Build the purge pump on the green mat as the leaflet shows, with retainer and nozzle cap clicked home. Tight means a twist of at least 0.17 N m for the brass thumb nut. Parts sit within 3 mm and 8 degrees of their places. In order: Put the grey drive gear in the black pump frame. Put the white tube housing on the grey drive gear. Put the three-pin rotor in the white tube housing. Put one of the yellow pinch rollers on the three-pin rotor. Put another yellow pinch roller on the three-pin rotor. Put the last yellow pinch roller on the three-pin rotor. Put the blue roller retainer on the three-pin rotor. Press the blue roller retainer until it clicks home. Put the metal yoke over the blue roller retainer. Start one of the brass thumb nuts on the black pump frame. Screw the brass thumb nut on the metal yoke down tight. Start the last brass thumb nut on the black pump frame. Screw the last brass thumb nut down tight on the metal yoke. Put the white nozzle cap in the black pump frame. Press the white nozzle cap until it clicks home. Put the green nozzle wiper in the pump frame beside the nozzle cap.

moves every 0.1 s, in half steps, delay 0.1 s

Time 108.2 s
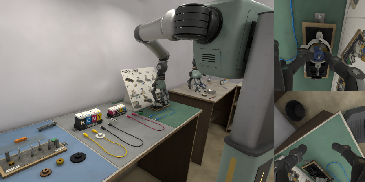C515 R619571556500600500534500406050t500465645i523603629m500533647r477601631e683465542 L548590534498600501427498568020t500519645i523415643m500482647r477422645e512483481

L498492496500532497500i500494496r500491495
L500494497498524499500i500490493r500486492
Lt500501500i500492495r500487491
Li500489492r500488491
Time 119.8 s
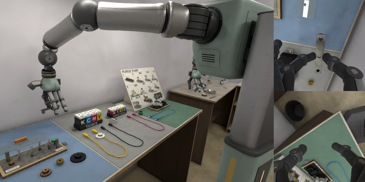C515 R618571556500600500534500406050t500465645i523603629m500533647r477601631e683465542 L407577439499600500415499553011t500515644i523421645m500486646r477416643e462478399

L611496543e502490468
L611498542501502498500e504494478
L614500542501502498500e501498486
L612500541501504498500e500500500
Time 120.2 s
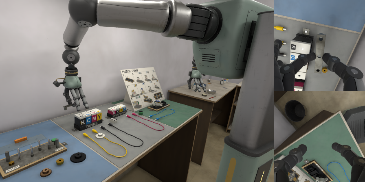C515 R618571556500600500534500406050t500465645i523603629m500533647r477601631e683465542 L433576450499600500416499555011t500515644i523422645m500486646r477416643e463475389

L614498542e499496512
L611498540500502497500
L612500541498502499500
L612500541498504499500
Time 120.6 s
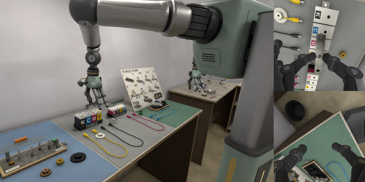C515 R618571556500600500534500406050t500465645i523603629m500533647r477601631e683465542 L454576458499600500417499556011t500515644i523422645m500486646r477416643e463475391

L612498541
L612498541501502498500
Re497500500 L610498544501502498500e500494573
L607498544501504498500
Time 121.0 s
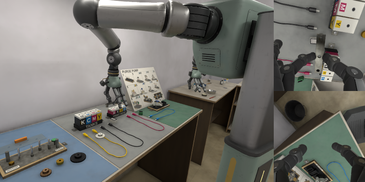C515 R619571556500600500534500406050t500465645i523603629m500533647r477601631e683465542 L478576467499600500418499558011t500515644i523422645m500486646r477416643e462476401

L603498554500504500500
L599498561
L593498569498502499500
L587498577e533498614
